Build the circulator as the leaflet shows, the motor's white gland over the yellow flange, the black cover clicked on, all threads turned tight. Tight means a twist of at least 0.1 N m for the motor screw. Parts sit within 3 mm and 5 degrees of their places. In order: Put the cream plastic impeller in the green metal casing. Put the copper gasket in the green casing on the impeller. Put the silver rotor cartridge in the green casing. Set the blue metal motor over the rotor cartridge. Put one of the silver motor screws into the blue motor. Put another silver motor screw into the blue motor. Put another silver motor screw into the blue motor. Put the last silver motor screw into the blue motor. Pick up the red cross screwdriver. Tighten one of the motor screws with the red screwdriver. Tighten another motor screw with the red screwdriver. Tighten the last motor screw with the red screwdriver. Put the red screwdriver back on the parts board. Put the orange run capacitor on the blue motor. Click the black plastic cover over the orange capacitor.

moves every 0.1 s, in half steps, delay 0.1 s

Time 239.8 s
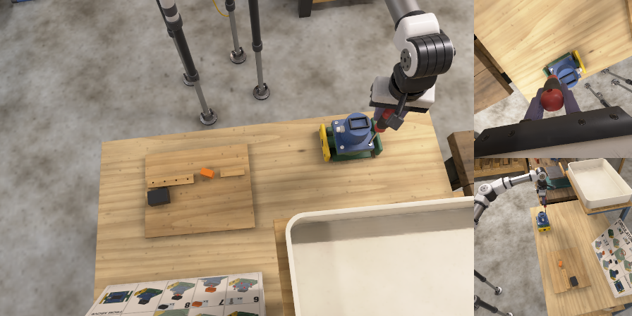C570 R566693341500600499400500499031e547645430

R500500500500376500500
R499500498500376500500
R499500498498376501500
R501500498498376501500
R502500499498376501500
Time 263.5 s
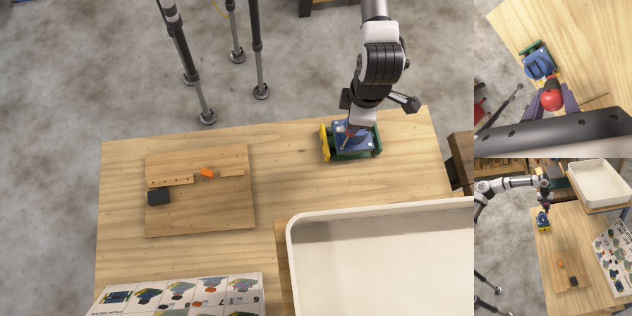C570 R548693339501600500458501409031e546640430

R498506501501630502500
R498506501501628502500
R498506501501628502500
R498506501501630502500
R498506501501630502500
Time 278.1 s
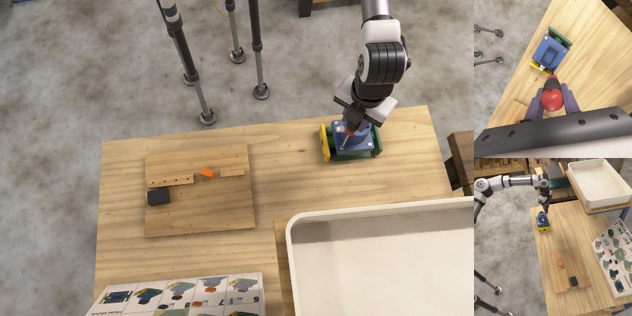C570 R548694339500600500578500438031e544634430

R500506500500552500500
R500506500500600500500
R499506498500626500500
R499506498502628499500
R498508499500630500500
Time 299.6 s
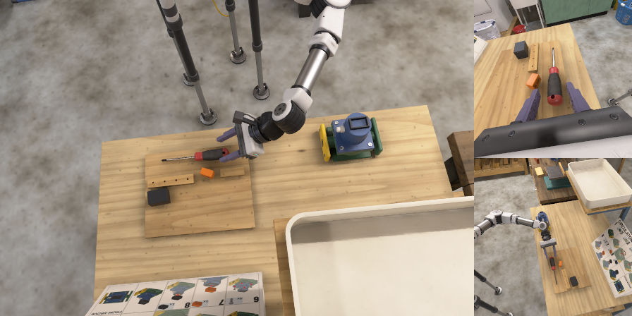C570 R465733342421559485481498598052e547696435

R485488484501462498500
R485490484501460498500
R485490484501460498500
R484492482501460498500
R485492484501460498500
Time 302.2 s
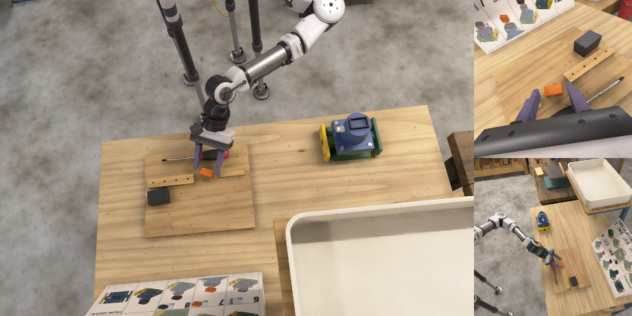C570 R455739328474566430406500535052e541701426

R497512490
R498508494
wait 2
R500500500500500500460
R500500500500500500460
R500500500500500500460
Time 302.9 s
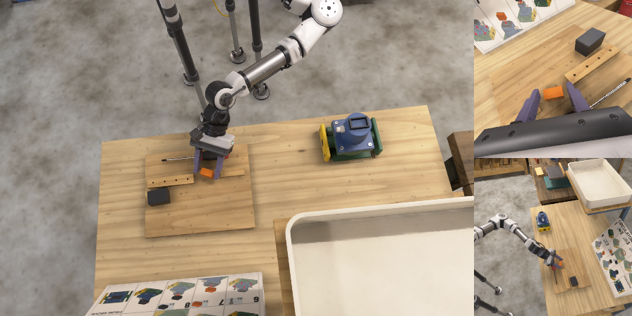C570 R454741326473566430406499535052e540702426

hold
R500500500500500500460
hold
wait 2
R500498500501498502500
R502494501503496503500
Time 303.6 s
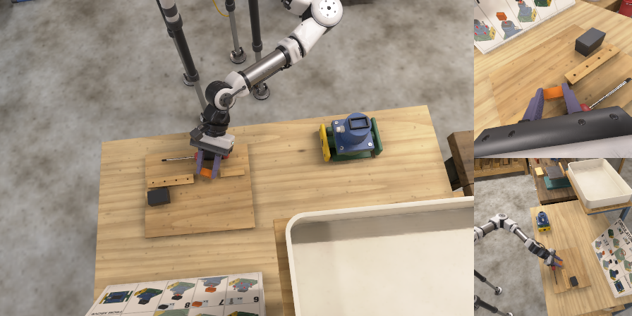C570 R454741326474566430406499534035e540702426

R502490501
R504484501
R516476504500498500500
R533468507500496500500
R558462512500494500500e532470536
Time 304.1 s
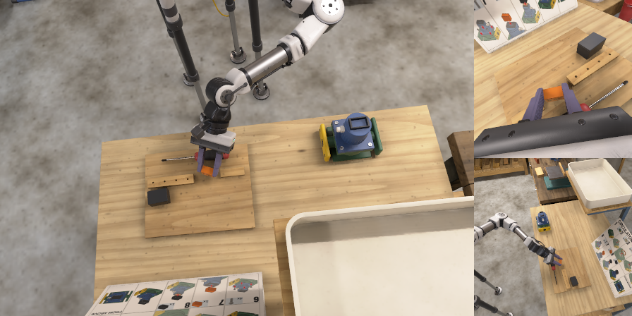C570 R458736327475566430405498532035e542700427

R576458515500490500500e540462549
R592456520500488500500
R601454522500488500500
R607454522500486500500
R607456522500486500500
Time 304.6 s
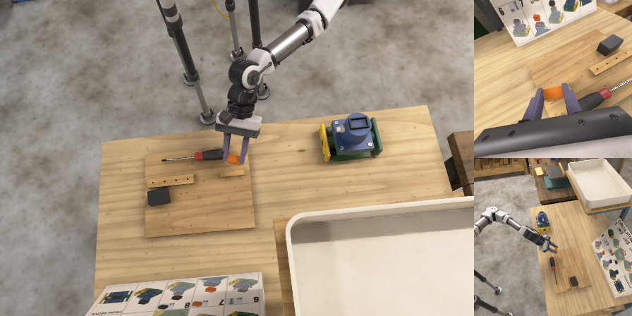C570 R481725332482566427403498522035e552691443

R609462523500486500500e526462574
R611464523500486500500e522462573
R612466525500486500500e518462574
R612468525500488500500
R612468525500488500500
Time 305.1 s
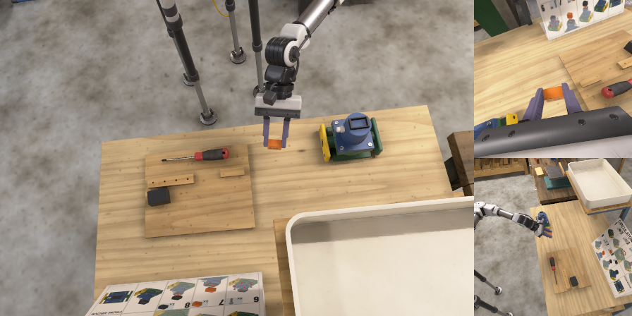C570 R509716338490566426401498511035e557681462

R611468523500486500500
R611468523500486500500
R612470525500486500500
R612472525500486500500
R610478525499486498500e498474540
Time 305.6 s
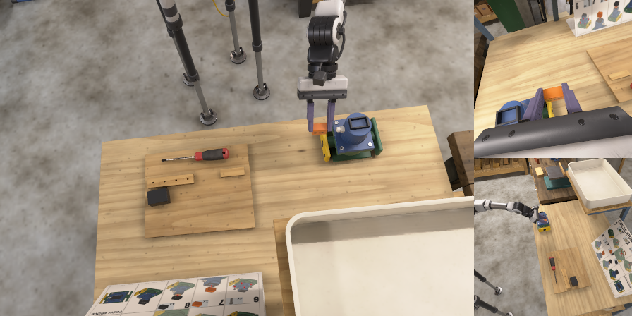C570 R537708344499566425400497499035e558675477

R601488522499488498500e497482532
R585496520500490500500
R563502514500492500500
R541506511500494500500
R520506502
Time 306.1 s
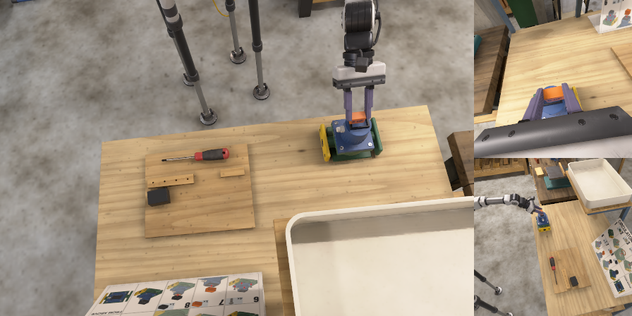C570 R556707348505566425400498491035e557674483

R506502500
hold
hold
hold
R501500498
R503502495500504500500
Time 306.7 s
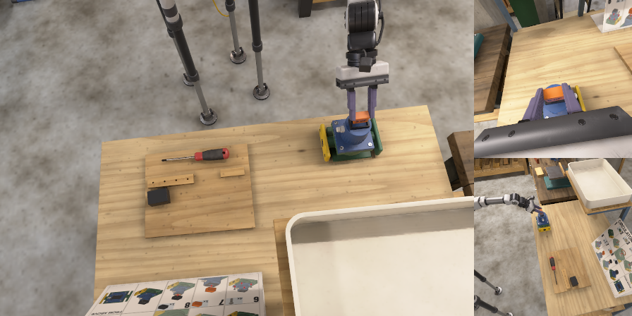C570 R557707348506566425400498490035e557674483

R503504495
R501508498500504500500
R500510500
R500512500
R500514500
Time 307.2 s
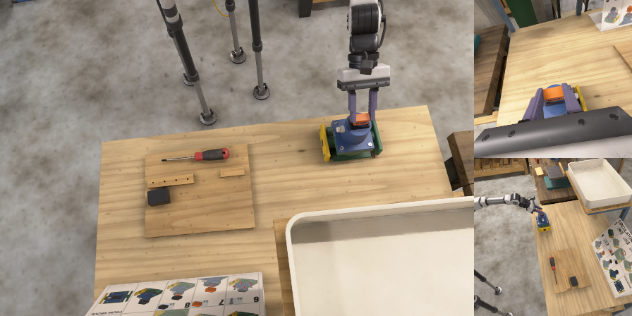C570 R558709347504566425400498493035e557675482

R500514500
R500512500
R500512500
R500510500
hold
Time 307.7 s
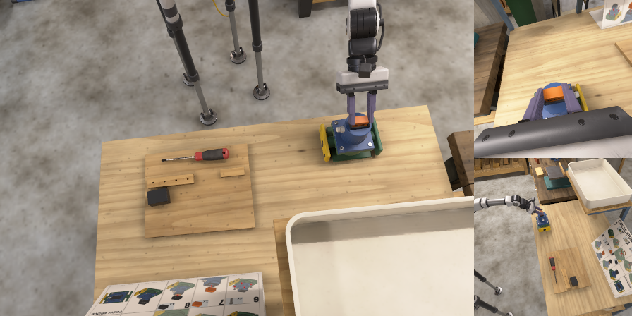C570 R558712347504566425400498493035e557677482

hold
R500504500502500499511
hold
hold
R500504500501500502500
hold
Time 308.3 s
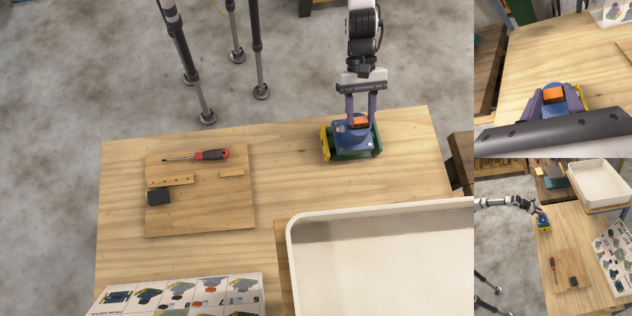C570 R558712347504566425400498493046e557677482

hold
R500504500
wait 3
R501498504501498502500
R502492506501496504500
R501482510
R493474512501498502528
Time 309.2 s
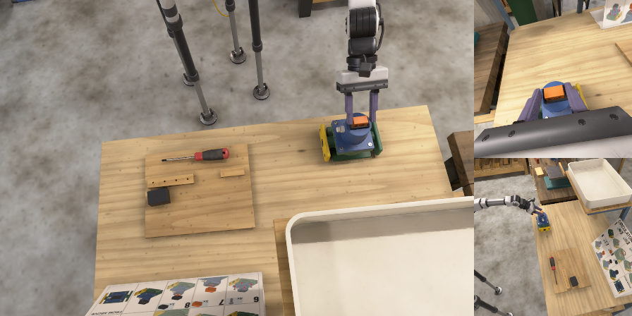C570 R558711348504566425400497491046e557676483

R478468511
R461468503498500501500
R439472493498500499500
R418482483
R398494474498498499500
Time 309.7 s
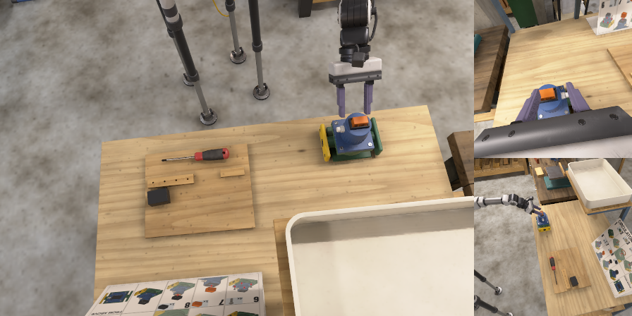C570 R548704349505565425400497491065e557672482

R391506470
R388516469498498501500
R388522469498498501500
R386524468496498499500
R386524468e492530411
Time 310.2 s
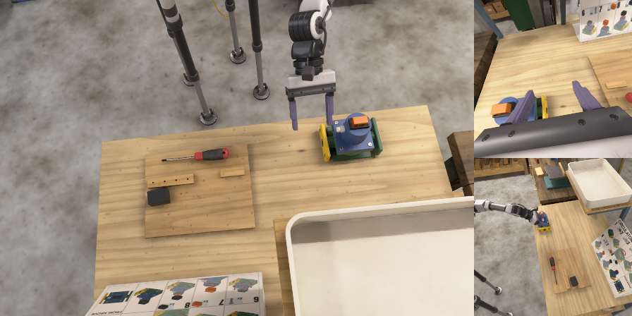C570 R521707342507564424401497489074e558679465

R386524470498498499500e485530402
R386522470498498499500e480528398
R386524470496498499500e473530395
R388524469e463526392
R386524470498498499500e454526389
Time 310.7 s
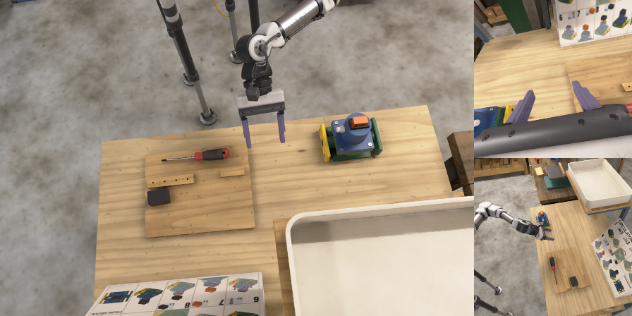C570 R492713334509562422401497487074e552686439

R386522470498498499500e446524391
R386524470498498499500e439526395
R389526471496498499500e430524400
R389528471e424524406
R389530471498498499500e419520412
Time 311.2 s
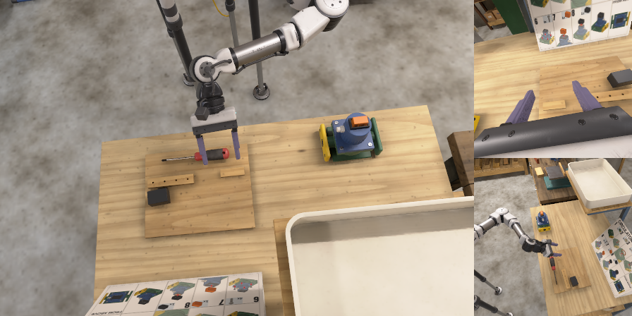C570 R463719327511560420401498485074e535692413

R391534470498498499500e415502413
R391538470496498499500e415466411
R393536470e408438411
R393536472498498501500e400434417
R405532474498498501500e400440432
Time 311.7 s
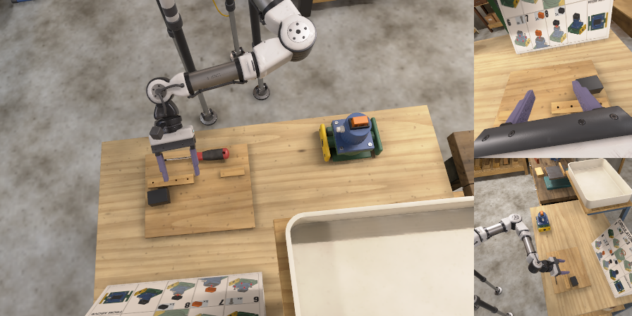C570 R435728319513558419401498483074e512684390

R418528479e409450448
R441518484498500501500e434470468
R460512491e454480480
R480506496500500500500e476488490
Re491496497
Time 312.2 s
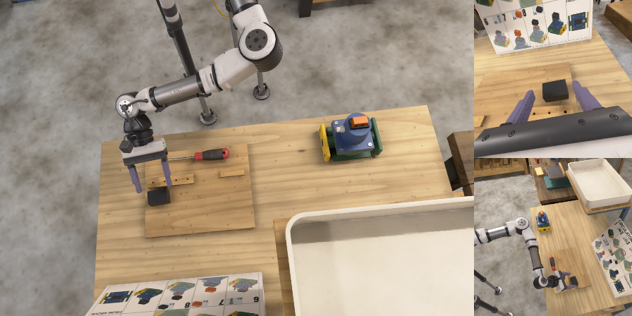C570 R419734315514556419402498482074e496676382

hold
hold
hold
R503506495
R506512492499502498500
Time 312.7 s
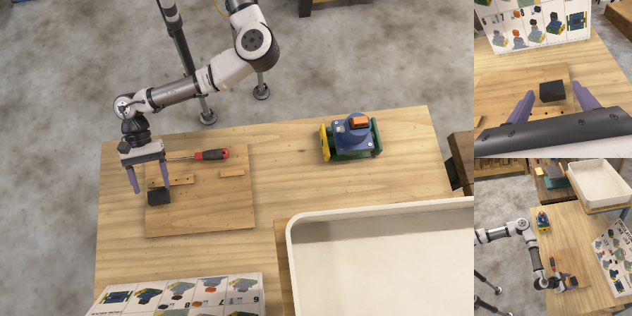C570 R419734315513557419402498482074e496676382

R510520484
R511524480499502496500
R509524481
R506522484
R503516489e495494497
